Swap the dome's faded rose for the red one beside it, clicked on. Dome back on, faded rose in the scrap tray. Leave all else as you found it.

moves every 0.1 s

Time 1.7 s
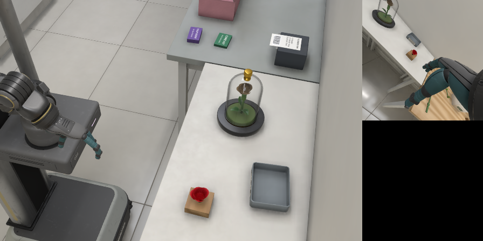C548 R442697405500600500597500475081t513490603i518589604m503590605e354685441

R501500500
B503502500
B512506500
B524513500
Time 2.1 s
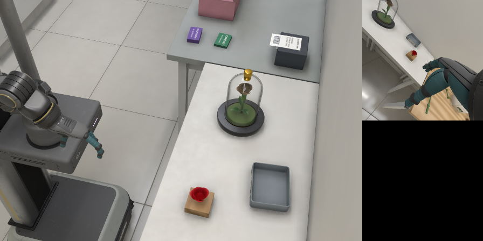C548 R445697406501600500597499475081t513490603i518589604m503590605e356685442

B536519499
B546524499
B553528499
B557530500
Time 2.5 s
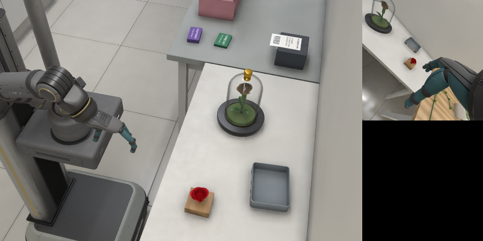C548 R463697410500600500597500475081t513490603i518589604m503590605e375685446

B558531499
B557530499
B554529499
B547525500
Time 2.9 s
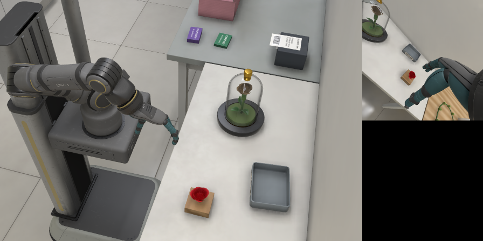C548 R492697417500600500597500475081t513490603i518589604m503590605e401685453

B537520500
B526514500
B514507499
hold
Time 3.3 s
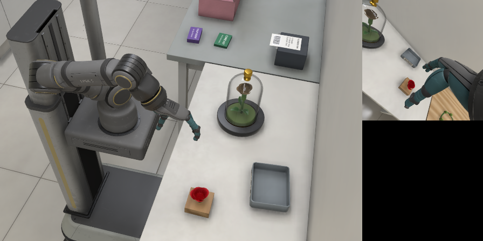C548 R502697419500600500597500475081t513490603i518589604m503590605e414685456

hold
hold
hold
R502500501
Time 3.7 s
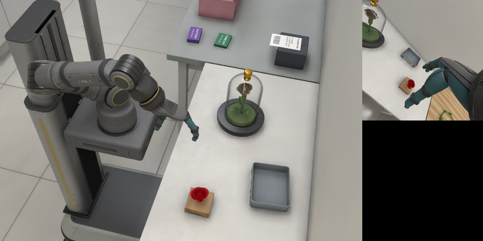C548 R501697419500600500597500475081t513490603i518589604m503590605e414685456

R506500505t500506501i500494501m500494500
R511499513t500511501i500489501m500488500
R522498526500499500500t500512501i500488501m500488500
R532498538t500512500i500489500m500488500
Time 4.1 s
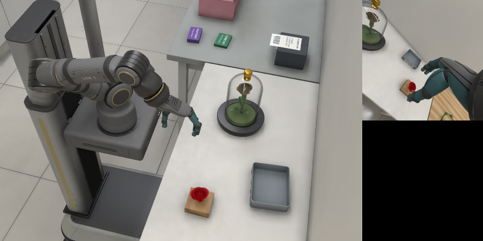C548 R504697422500600500597500475067t513500605i518578606m503579605e414684456

R540498548500498500500t500511500i500489500m500488500e517483505
R545498553t500511500i500490500m500489500e522481506
R546497555500498500500t500506500i500498500m500498500e525480506
R547497556t501518498i500490499m500495499e529479509
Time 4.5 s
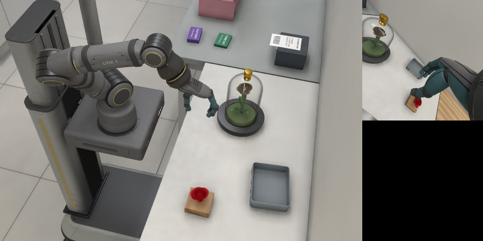C548 R517696437500600499597500476043t513512605i518567606m503567605e420678458

R547497557500498500500t500502500i500497500m500497500e531478511
R547497557t500508499i500492499m500494500e534478514
R547497556501498500500t500494500i500502500m500499500
R547497556m500501500
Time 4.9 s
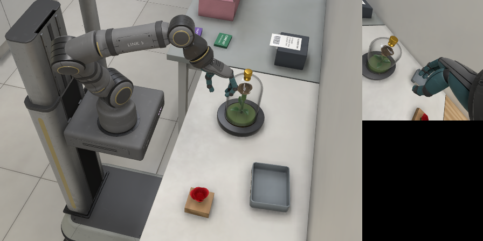C548 R533695457499600500598501478033t513518604i518562605m503563605e431671462

R547498556501498499500
R546498556
R545497555500498499500
R543497552
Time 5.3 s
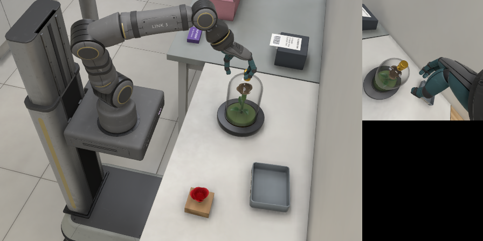C548 R548694474500600500598500480038t513514604i518564605m503565605e443665471

R536497543
R527498532
R516499519
hold
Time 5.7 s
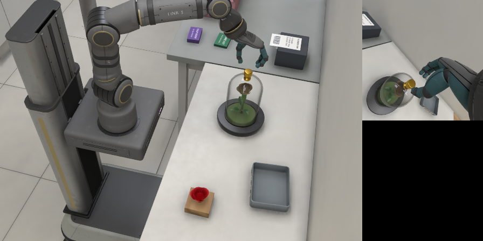C548 R556694484500600500598500481038t513514604i518564605m503565605e453663481

hold
hold
R500500499500499500500
hold
hold
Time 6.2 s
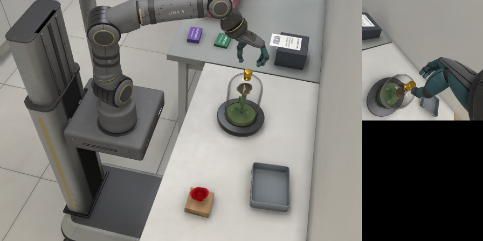C548 R556694484500600500598500481038t513514604i518564605m503565605e453662482

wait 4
R501499498
hold
hold
hold
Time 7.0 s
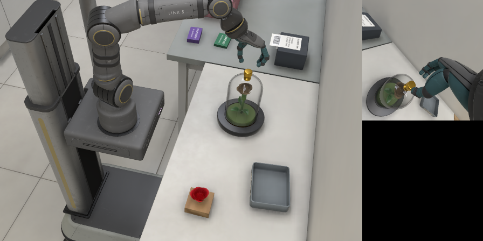C548 R556694484500600500598500482038t513514604i518564605m503565605e453662482

R500506499
R500512499
R500521498e496501491
R500527498t500503500i500497500m500497500
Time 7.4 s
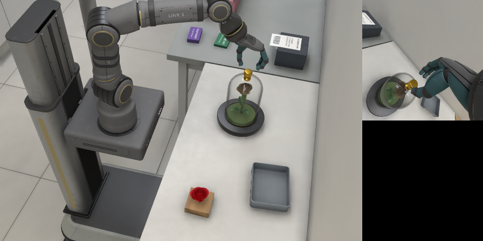C548 R556698484500600500598500482038t513514604i518564605m503565605e453663481

R500527498i500498500m500499500
R500522498t500507500i500496500m500498500
R500514499t499500500i500499500m500500501
Rt500504500i500497500m500498500
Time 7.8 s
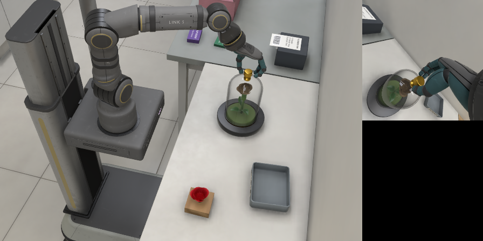C548 R556704483500600500598500482031t513518604i518561605m503563606e452663479

Rt500499500i500499500m500498500
Rt500503500i500498500
Rt500501500i500498500m500498500
Rt500504500i500495500m500495500
Ri500495500m500495500
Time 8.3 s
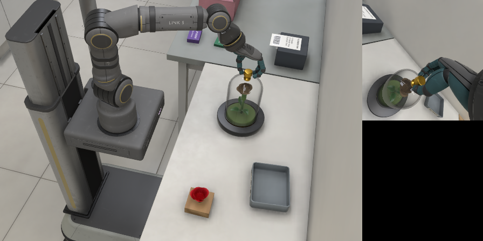C548 R556705483500600500598500482027t513520604i518558605m504560605e452663479

Rt500504500i500495500m500495500
Rt500498500i500500499m500495500
Rm500494500
Rt500504499i500496499m500499499
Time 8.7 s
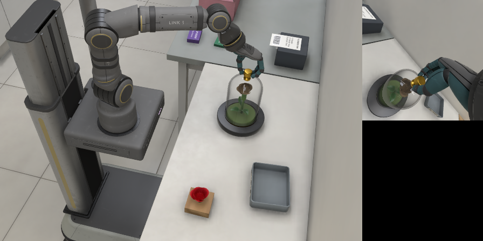C548 R556705483500600500598500482023t513519604i518556605m504554606e452663479

Rt501512498i500493499m500499499
R500500499t500510498m500500499
Rt500509498m500498499
Rt500509498i499493498m500497499
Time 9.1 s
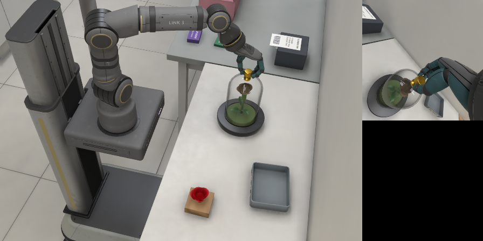C548 R556705483500600500598500482020t513522604i518555605m503555605e452663479

hold
Rt501509498
Rt501510498i500492498
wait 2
R500494499t501511497
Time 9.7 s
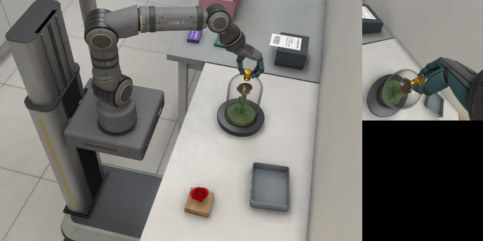C548 R556705483500600500598500482020t513522604i518554605m503555605e452663479

R500487500
R500474500i499492498
R500462500m500497498
R500447499t502511497i499491497
